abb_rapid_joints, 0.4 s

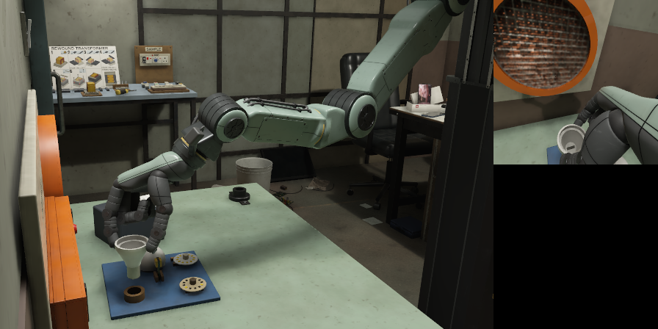R joints -24 44 58 -18 -61 66, 842 302 118, 22 38 -90, 86 -51 0, 31, tips 19 21 149, 20 90 150, 8 52 79, -13 49 71. Torso joints 639. Base. Camera 863 1085 490, -26 -92 -29, -96 26 2
MoveAbsJ [-23.6,43.7,57.7,-18.4,-61.0,66.0], vmax, fine, tool0;
g_MoveTo 31.2;
Set_thumb [19.3,20.8,148.6];
Set_index [19.7,89.8,149.7];
Set_middle [7.9,52.5,79.3];
Set_ring [-13.4,49.5,71.0];
Set_torso [639.0];
Set_base [0.0,0.0,0.0];

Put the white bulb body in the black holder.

MoveAbsJ [-20.9,37.9,76.2,-15.0,-72.5,59.4], vmax, fine, tool0;
g_MoveTo 16.1;
Set_thumb [22.6,56.5,139.5];
Set_index [24.8,54.4,139.7];
Set_middle [7.9,53.5,76.3];
Set_ring [-13.4,50.5,68.0];
Set_base [-0.1,0.0,0.0];
